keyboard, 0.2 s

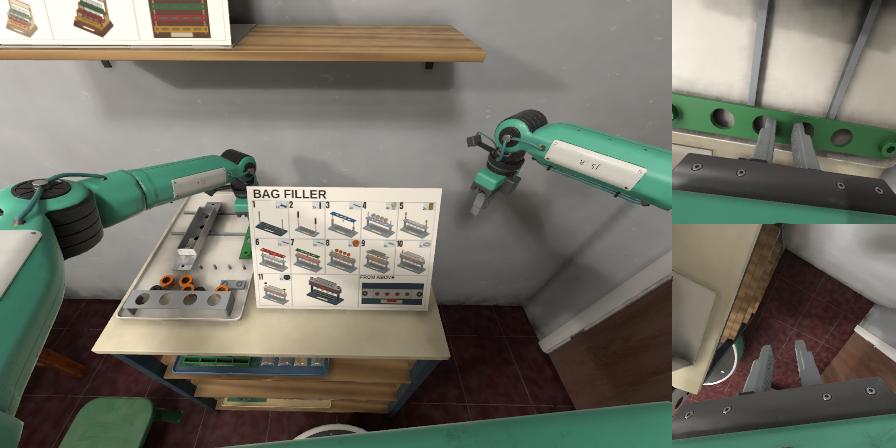R 370 470 511, 0 100 1, 80 0 60, 27. L -254 606 592, 0 100 0, -1 0 100, 19. Base. Camera 628, 0 72 69, 100 0 0

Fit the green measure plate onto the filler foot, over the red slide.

L> d3 r26 w1 e1 x19
